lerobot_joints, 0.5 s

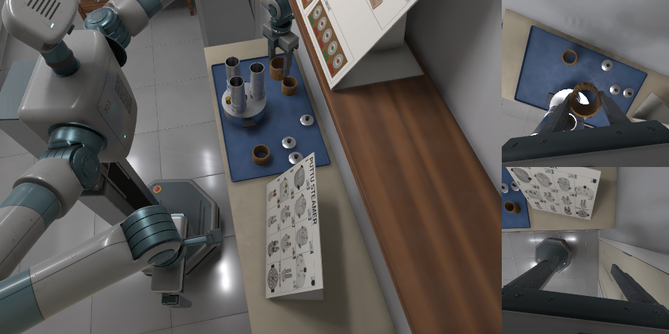R joints 12 119 4 121 -57 89 -152, 370 -475 474, 0 0 -100, 0 -100 0, 128. L joints 99 48 -98 101 -85 87 -88, 613 289 278, 1 0 -100, 64 -77 0, 67. Torso joints 851. Base. Camera 531 -618 1209, -3 47 -88, 100 -1 -4
{"right_j1.pos": 12.2, "right_j2.pos": 119.4, "right_j3.pos": 4.0, "right_j4.pos": 120.9, "right_j5.pos": -56.6, "right_j6.pos": 89.1, "right_j7.pos": -151.6, "right_grip.pos": 100, "left_j1.pos": 98.9, "left_j2.pos": 48.2, "left_j3.pos": -98.1, "left_j4.pos": 101.1, "left_j5.pos": -84.8, "left_j6.pos": 87.1, "left_j7.pos": -87.8, "left_grip.pos": 52, "t1.pos": 851.4, "forward.pos": 0.0, "left.pos": 0.0, "turn_left.pos": 0.0}

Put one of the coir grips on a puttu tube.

{"right_j1.pos": 12.2, "right_j2.pos": 119.4, "right_j3.pos": 3.9, "right_j4.pos": 121.0, "right_j5.pos": -56.6, "right_j6.pos": 89.1, "right_j7.pos": -151.5, "right_grip.pos": 100, "left_j1.pos": 104.0, "left_j2.pos": 53.8, "left_j3.pos": -94.9, "left_j4.pos": 112.3, "left_j5.pos": -80.2, "left_j6.pos": 92.7, "left_j7.pos": -85.5, "left_grip.pos": 42, "t1.pos": 851.7, "forward.pos": 0.0, "left.pos": 0.0, "turn_left.pos": 0.0}
